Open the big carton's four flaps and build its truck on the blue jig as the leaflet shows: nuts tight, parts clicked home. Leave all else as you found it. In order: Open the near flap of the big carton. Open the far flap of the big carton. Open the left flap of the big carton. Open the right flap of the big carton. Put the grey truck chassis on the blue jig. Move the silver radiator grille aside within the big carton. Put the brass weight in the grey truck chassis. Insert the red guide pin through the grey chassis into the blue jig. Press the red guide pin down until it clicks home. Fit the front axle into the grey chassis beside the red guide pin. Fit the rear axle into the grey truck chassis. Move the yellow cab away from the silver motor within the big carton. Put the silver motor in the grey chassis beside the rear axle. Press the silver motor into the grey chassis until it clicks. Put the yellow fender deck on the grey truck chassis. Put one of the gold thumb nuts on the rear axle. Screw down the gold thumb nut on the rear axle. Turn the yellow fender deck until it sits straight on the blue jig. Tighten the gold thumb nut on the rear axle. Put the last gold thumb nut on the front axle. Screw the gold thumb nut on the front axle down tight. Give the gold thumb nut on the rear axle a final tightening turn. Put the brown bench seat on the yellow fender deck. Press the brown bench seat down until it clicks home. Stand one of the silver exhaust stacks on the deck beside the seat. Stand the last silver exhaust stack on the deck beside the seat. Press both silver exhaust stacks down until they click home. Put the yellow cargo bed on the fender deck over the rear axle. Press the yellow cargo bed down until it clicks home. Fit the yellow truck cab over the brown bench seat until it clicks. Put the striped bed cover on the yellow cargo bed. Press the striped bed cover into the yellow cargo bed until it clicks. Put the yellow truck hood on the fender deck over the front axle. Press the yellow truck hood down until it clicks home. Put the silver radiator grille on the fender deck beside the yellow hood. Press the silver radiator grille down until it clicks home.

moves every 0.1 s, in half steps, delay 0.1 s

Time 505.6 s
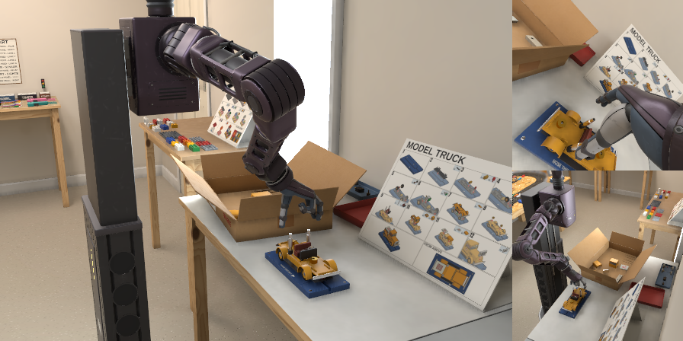C516 R525611537505600502591495541075t513496605i520582606m505584606r491534556l482533550e507527473

R512468603498488502500t500502500i500501499m500495500
R512470601498488502500t500503500i500499500e567522569
R510474590498490502500t500503500i500499500
R507478572498492502500t500499500i500501500m500500499
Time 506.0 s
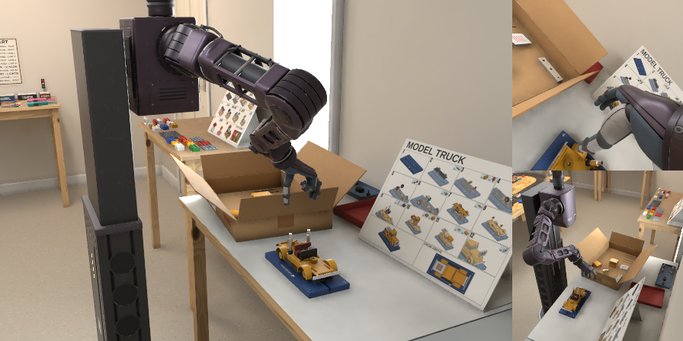C516 R528604557503600501587497549063t513501605i520577606m505576606r491534556l482533550e520533485

R503488542t500507501i499497500m500496500r500500499
R501496516500498500500t500501500i500500499m500499500r500499500
Rt500510500i499496500m500495500r500500499l501500499
Rt501520498i499491500m500490499r500500497l501500498
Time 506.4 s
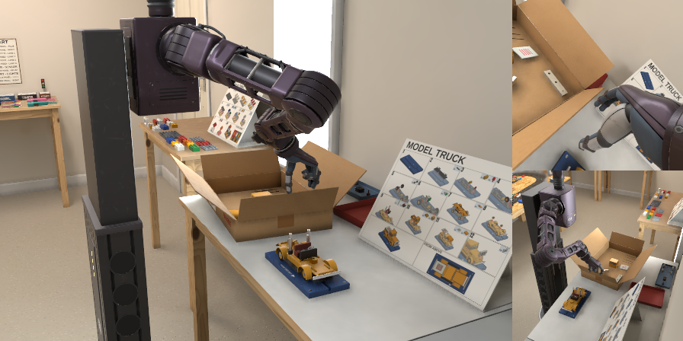C516 R529601567502600500585498552056t513505605i520574606m505573605r491534555l482533550e526534493

Rt500499500i500499500m500500499r501500500l501500500
Rt500493499i501503499m500505500r500500501l500500501
Ri501506500
Rt500493499 B497501500
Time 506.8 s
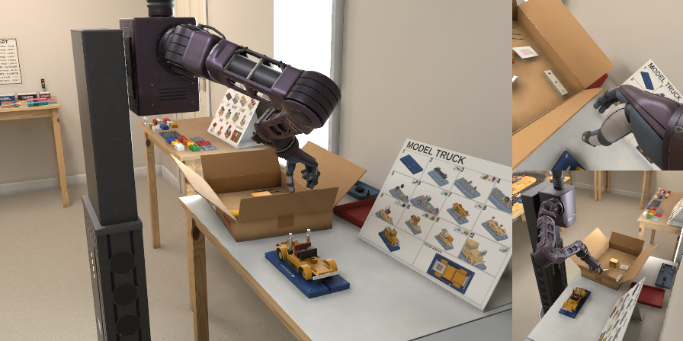C516 R529602567502600501585498552049t513510605i520572605m505571605r492534555l482533549e526534493

B489506500
R496498501 B476512500
B464518500
B455523500
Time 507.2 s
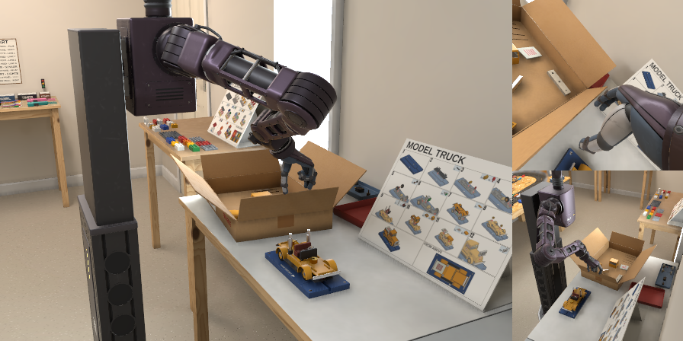C516 R525602567501600501585499552059t513504604i520575606m505575605r491534555l482533550e520534493

B450526500
B448527500
B451526500
B457523500
